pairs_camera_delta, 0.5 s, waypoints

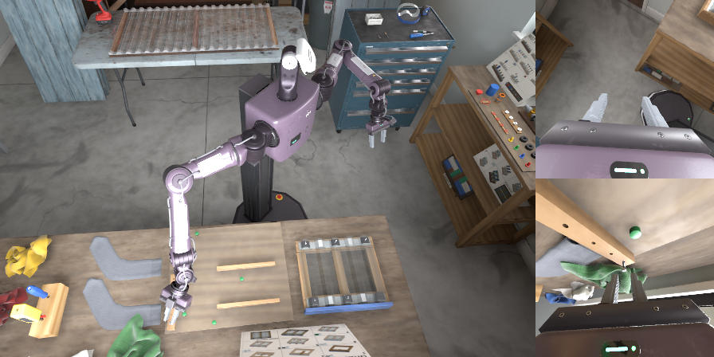R -379 545 1234, -31 93 21, 90 36 -23, 21. L 553 -182 1605, 18 80 58, -87 40 -29, 62. Base. Camera 1404, 2 -58 -82

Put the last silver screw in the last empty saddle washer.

R: position x=-4 y=+15 z=+9 rotation rx=+0.0 ry=+0.1 rz=+0.0 | L: position x=+0 y=+0 z=+0 rotation rx=+0.0 ry=-0.1 rz=+0.0 | base forward=+0 left=+0 turn_left=+0.0
